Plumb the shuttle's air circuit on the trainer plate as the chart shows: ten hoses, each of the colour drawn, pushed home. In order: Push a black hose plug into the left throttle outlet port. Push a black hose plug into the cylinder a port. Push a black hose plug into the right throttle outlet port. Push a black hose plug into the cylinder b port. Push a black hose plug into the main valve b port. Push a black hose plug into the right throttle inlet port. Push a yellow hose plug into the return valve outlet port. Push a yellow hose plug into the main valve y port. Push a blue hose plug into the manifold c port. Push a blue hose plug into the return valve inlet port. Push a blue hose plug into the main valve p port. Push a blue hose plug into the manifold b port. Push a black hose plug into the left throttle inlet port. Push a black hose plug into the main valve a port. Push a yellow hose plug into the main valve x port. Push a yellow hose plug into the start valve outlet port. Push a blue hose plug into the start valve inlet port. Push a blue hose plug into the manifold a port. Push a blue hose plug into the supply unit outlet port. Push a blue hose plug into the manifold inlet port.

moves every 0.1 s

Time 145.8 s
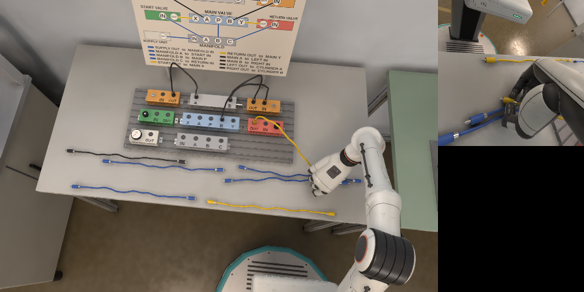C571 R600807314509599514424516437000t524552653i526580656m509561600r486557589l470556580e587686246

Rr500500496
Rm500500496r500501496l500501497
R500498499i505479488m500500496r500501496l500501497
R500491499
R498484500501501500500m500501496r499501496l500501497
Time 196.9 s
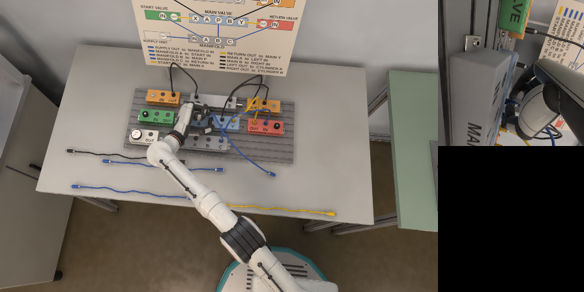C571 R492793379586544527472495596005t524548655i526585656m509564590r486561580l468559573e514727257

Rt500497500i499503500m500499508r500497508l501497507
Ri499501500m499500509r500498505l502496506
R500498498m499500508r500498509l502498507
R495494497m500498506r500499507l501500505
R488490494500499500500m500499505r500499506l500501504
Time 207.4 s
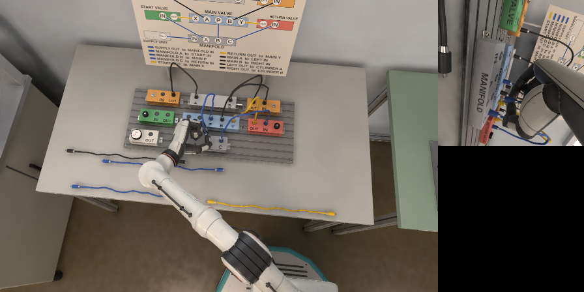C571 R490785357587542525472500596000t523553652i527580656m509564590r486560580l469559572e515709246

hold
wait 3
R502498500
hold
hold
hold
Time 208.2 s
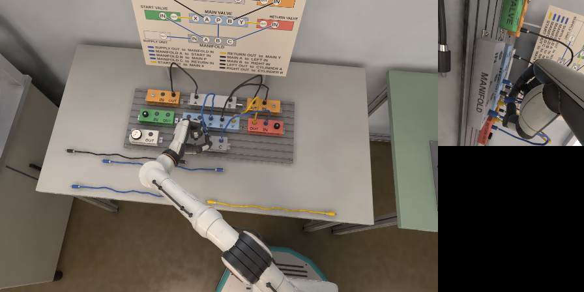C571 R490785358587542525472500596000t523553652i527580656m509564590r486560580l469559572e515709246

R503502499502500502500
R505505499504500504500
R506506499504501503500
R504506500503500502500
R502506500501500501500
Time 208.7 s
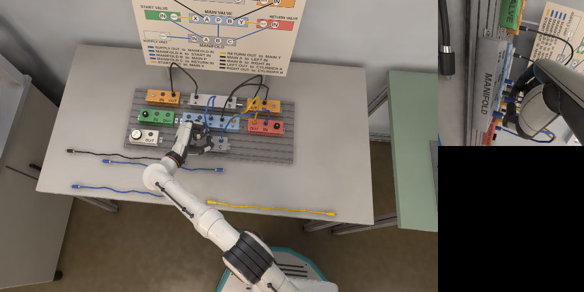C571 R492788358585544527472494596000t523553652i527580656m509564590r486560580l469559572e516708246

R501505499
R501505498
R501504498
R501503498
R502504497
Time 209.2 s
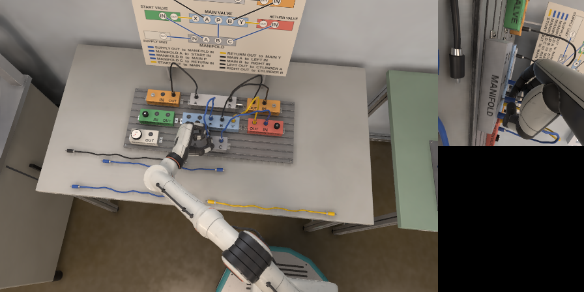C571 R492791358585545527472494596000t523553652i527581656m509564590r486560580l469559572e515709246

R503505496
R503507495
R503509495
R504511495
R504512495
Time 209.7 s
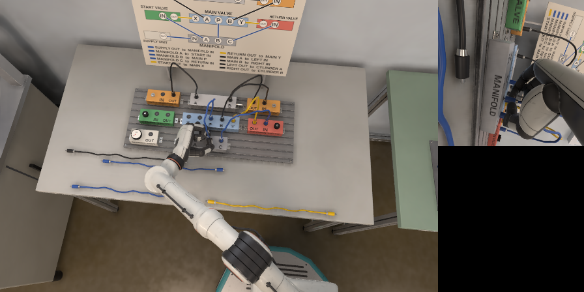C571 R492792357585545528472493596000t522554652i527581656m509564590r486560580l469559572e515709246

R504513495
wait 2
R503509496
hold
R503508496
R503505497499500499500
R502501498500500499500
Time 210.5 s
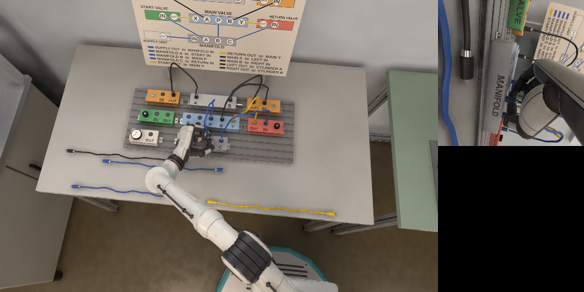C571 R492793357584546528473492596000t523554652i527581656m509564590r486560580l469559572e515709246

R502498498500500499500
R501497499
R501497499500500500500
hold
hold
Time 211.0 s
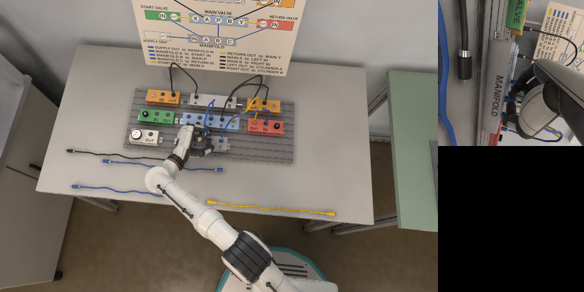C571 R492792357585546528473492596000t524554652i527581656m509564590r486560580l469559572e515709246

Rt502513494i502485492
Rt500503499i500496499
Rt500499500i500501500
Rt500499500
Rt500499499i500501499
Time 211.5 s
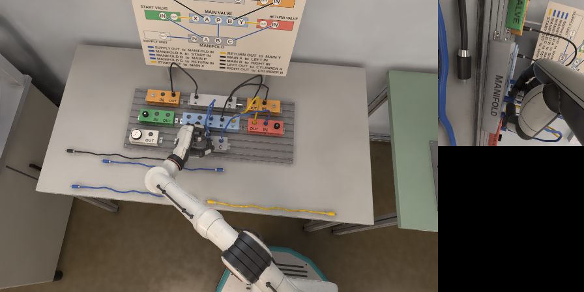C571 R492792357585545528473492596001t524551653i527583657m509564590r486560580l469559572e515709246

Rt500498499i500502499
Rt500497499i500503499
Rt500497500
Rt500498501m500499504r500499502l500499502
Rt500499502i499501501m500499508r500496505l501496504
R498497498t501499502m500500508r500498508l501497507
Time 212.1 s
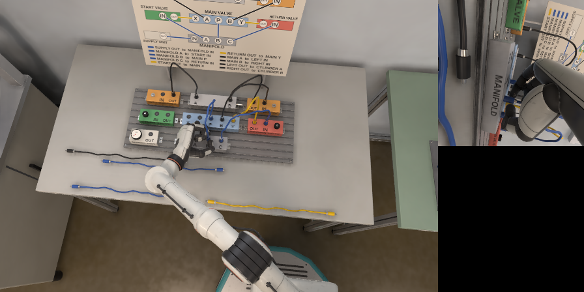C571 R492792357585546528473492596006t524548653i526586656m509563594r486558582l469558574e515709246

R491492495i499501501m500500509l501499505
R483487492t500499501m500499507r500500504l501500503
R477484490500499503500m500498505r500500503l500501504
R476484490500499508500t500499500m500500503r500500503
R477486490500498515500m500500502r500500503l500500502
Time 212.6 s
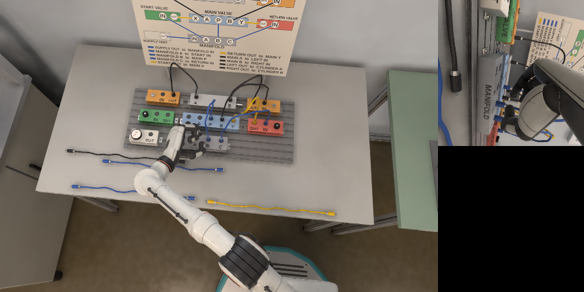C571 R484787354583548529472491596007t524546655i525587657m509561604r486557589l469556581e513708243

R477489489499498520500r500500503l501500502
R478490489499498523500r500500503
R478491489498499525500l501499502
R478490490498500527500
R479491490497501526500
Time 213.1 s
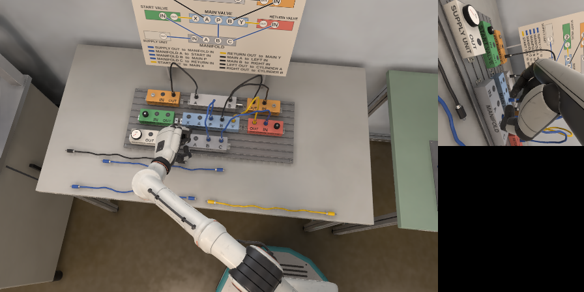C571 R468783348553579529476481595007t524546654i525587657m509562605r486557594l470556584e520696237

R480493490496501526500
R480493491496502526500
R482493492496503524500
R484494492497503521500
R488496494497503517500
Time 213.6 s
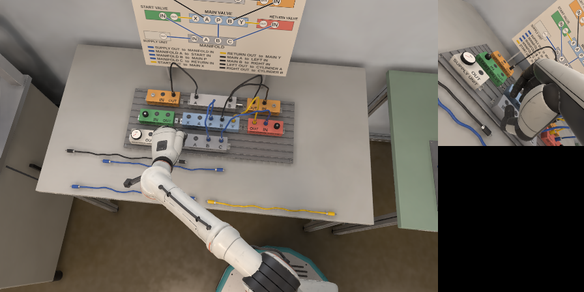C571 R455781344515596523489479597007t524546654i525587657m509562605r486557594l470555585e527689233

R491497495497502513500
hold
hold
R501498500
hold
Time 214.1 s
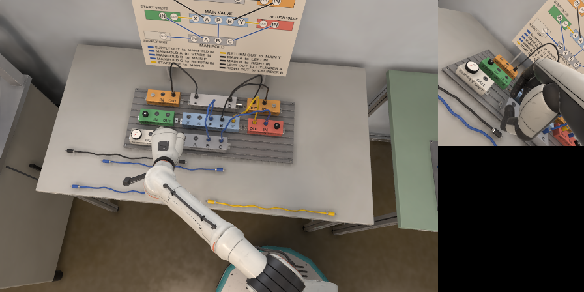C571 R451781342505598520493480598007t524546654i525587657m509562605r486557594l470555585e528688233

B500501500
B500508500
B500519500
B501531500
R499500499500500500500 B501541500
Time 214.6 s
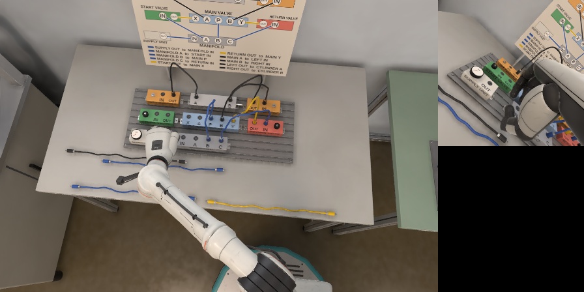C571 R444781343504598520493480598007t524546654i525587657m509562605r486557594l470555585e521688234

B501550500
B501558500
B501563500
B501564500
B501564500
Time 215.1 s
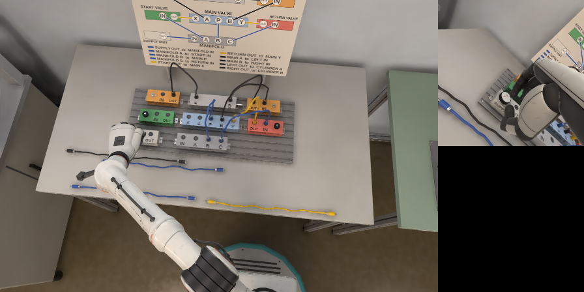C571 R412781347504598520493480598007t524546654i525587657m509562605r486557594l470555585e490688237

B501563500
B501559500
B501552500
B501544500
B500533500
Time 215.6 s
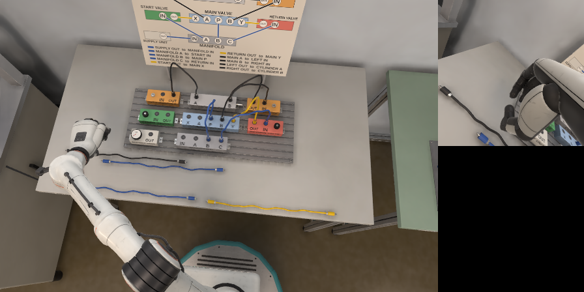C571 R382781351505598520493480598007t524546654i525587657m509562605r486557594l470555585e460688241

B500523500
B500512500
hold
hold
hold
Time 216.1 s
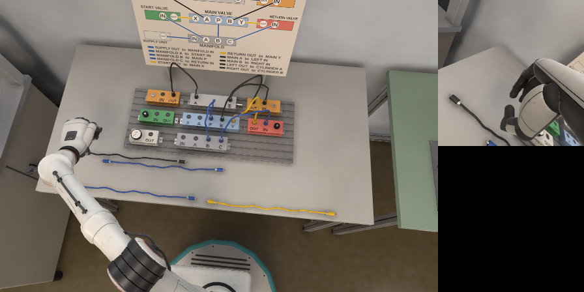C571 R377781351505598520493480598007t524546654i525587657m509562605r486557594l470555585e453688241

hold
hold
hold
R498503498499501505500
R495507498497501510500
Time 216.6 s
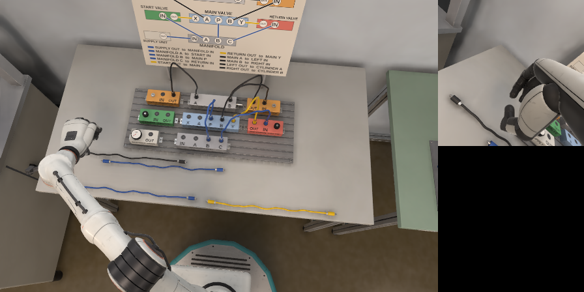C571 R376781351502598520494480598007t524546654i525587657m509562605r486557594l470555585e454688242

R492512498495502514500
R490514497494503518500
R488518496492504521500
R487519496491505522500
R487519496491506521500
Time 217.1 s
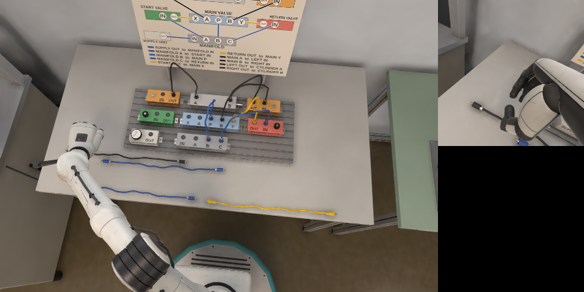C571 R369789350474596510504491600007t524546654i525587657m509562605r486557594l470555585e455688244

R490516497493505519500
R492512497494504515500
R495508497495503511500
R498504498
hold
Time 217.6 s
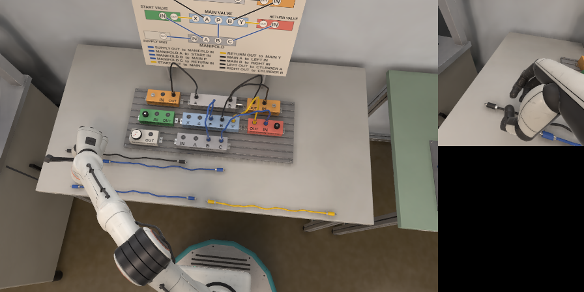C571 R362797348449586502512505599007t524546654i525587657m509562605r486557594l470555585e455690247

hold
hold
R491503500
R480508501
R476511501500499500500
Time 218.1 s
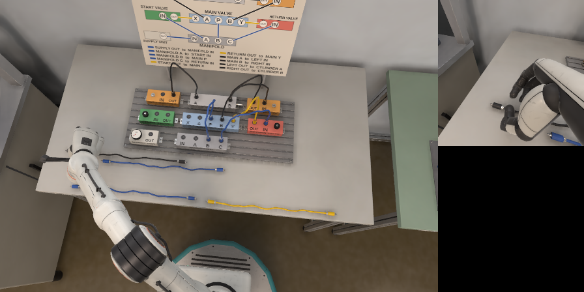C571 R356799349449586502512505599007t524546654i525587657m509562605r486557594l470555585e453693249

R478510501
R485509500
R492509500
R497509500
R499511499
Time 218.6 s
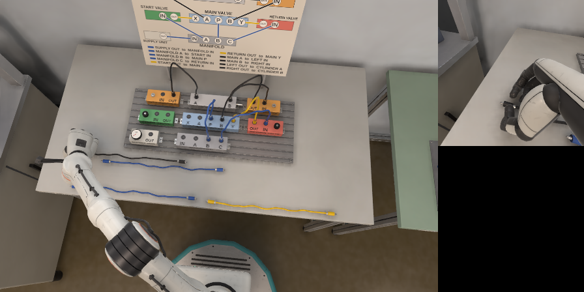C571 R350806349449586501511505599007t524546654i525587657m509562605r486557594l470555585e447699251

R501511498
R501509498500500501500
R501505499
R501503499
Ri499501501
Rt500503500i499499501
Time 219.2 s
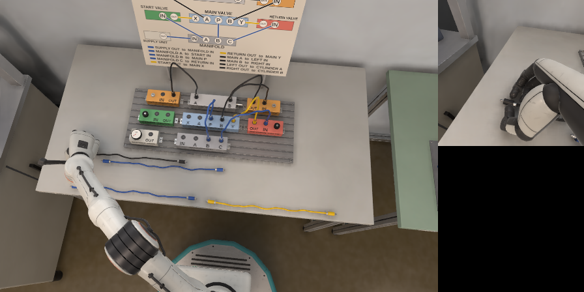C571 R350808349448585502511505599007t524546654i526586656m509562605r486557594l470555585e446700252

Rt500505500i500496501
hold
Rt500504500i500496500
Rt500503500i500496500
Rt500498500i500500501
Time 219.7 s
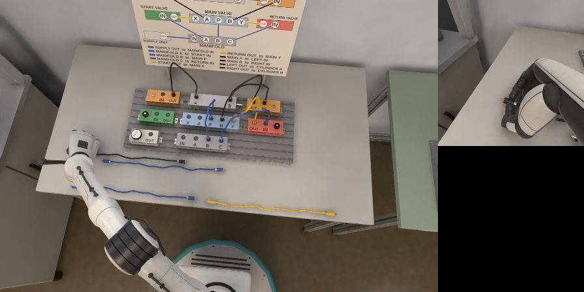C571 R350808349448585502511505599000t524551655i526583656m509562605r486557594l470555585e446700252

Rt501506496i501493497m500500498r500500498l500500498
Rt502515492i503486492m500500495r500500496l500500496
Rt503522488i504480488r500500496l501500496
Rt503520490i504482490m500500495r500500496l501501496
Rt503521490i504481490m500500496r500500496l501501496
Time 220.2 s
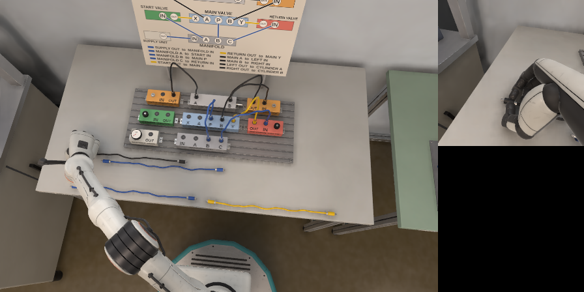C571 R350808349448585502511505599000t525552653i526580655m509562600r486557589l470556580e446700252

Ri504481490m500500496r500500496
Rt503521489m500500496r500501496l500501497
R501501498i504481489m500500496r499501496l500501497
R501494498m500500496r499501496l500501497
R501485499m500501496r499501496l500501497
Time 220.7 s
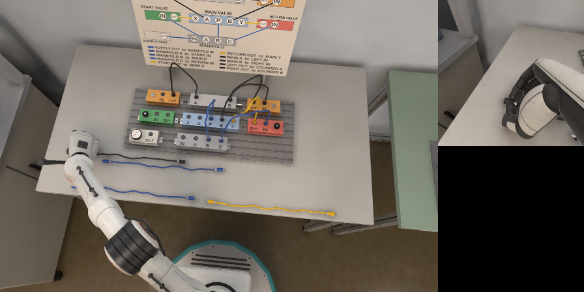C571 R350808349448586501511505599000t524553654i526580656m509562593r486558583l470558575e446700252

R502474504502499498500t503519490i504482490m500501497
R504467509505498496500t502515492i503486492m500501497r500501497l500501498
R506463518509496492500t502513494i503488494m500501497r500502498l500501498
R509460528513495488500t502509496i502491496m500502498l500501499
R512459534515495485500t502511495i501490495r500502499
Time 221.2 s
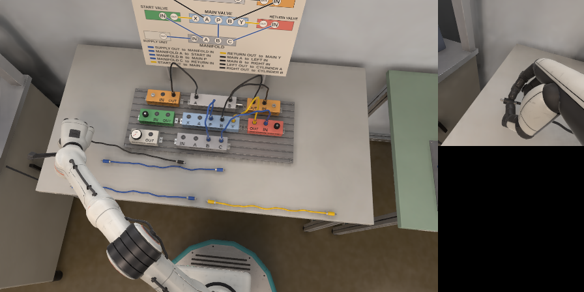C571 R353791358458590510506491599000t525553654i527580656m509564588r486560579l469559572e449696250

R515458537517496483500t502513493i501488493
R519460538517497481500t502516492i502485492m500500501
R522462538517498479500t502518491i503484491
R526467536516499478500t503520489i504482489r499501500
R529472535515500476500t503521488i504481488
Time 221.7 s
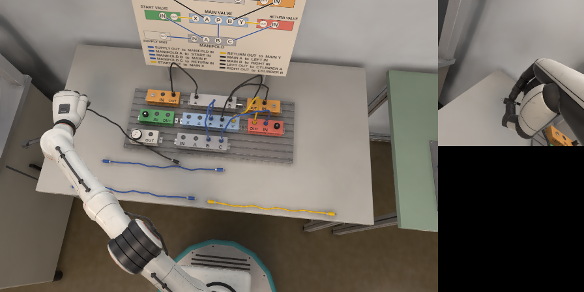C571 R366771379492593535491464593000t524553654i526580656m509565589r486561579l469560572e448699253

R534479533513501475500t503522488i504479488
R538485531511502475500
R542492529508503474500
R545499526506504473500
R549506523503505473500
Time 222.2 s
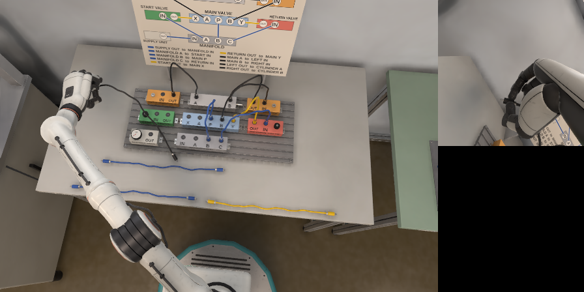C571 R389763397536580549474458587000t525553654i527580656m509565589r485561579l469560572e447707260

R553512520500505473500
R554518517498505474500
R555522514496506475500
R553526511494506477500
R553528508492506479500
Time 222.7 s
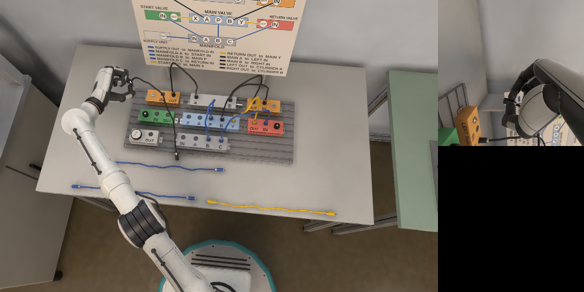C571 R420772405573557539468479592000t525553654i527580656m509565589r485561579l469560572e448717268

R547527505492505482500
R541525503492505485500
R531520501494504489500
R523514500496502492500
R512506499498501496500
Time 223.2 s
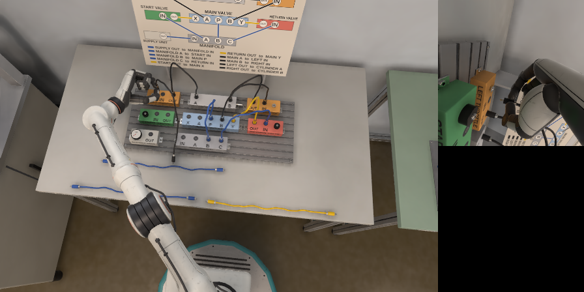C571 R441784407587541526472499596000t525553654i527580656m509565589r485561579l469560572e450725274

R504501498t503519490i502482489m500500499
Rt503515493i501486492r500501499
Rt502510495i500490495
hold
Ri502491495
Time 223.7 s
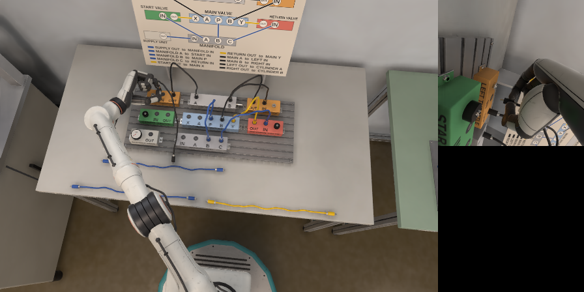C571 R441784407588541525472500596000t525553654i526580656m509565588r486562579l469560572e450726275

R501499499m500500501
hold
hold
hold
Rr500500501
